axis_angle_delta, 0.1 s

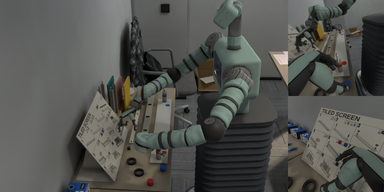R 546 122 151, -6 57 -82, 99 11 0, 45, tips 13 0 105, 13 78 105, 5 37 62. L 384 305 158, -50 -17 -85, -31 95 0, 46, tips 13 -10 104, 18 -68 105, 3 -69 105. Base. Camera 414 1541 1146, 2 -87 -49, -100 0 -4

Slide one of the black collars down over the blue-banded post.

right position: 0.0 0.2 -0.1; rotation: -0.94 -0.03 -0.34 0.2; thumb: 0.0 0.0 0.0; index: 0.0 -0.1 0.0; middle: 0.0 0.0 0.0
left position: 0.0 0.3 -0.1; rotation: -0.99 -0.05 0.09 0.2; gripper: 4.6; thumb: 0.0 0.0 0.0; index: 0.0 -0.1 0.0; middle: 0.0 0.0 0.0
base: -0.5 3.7 2.8
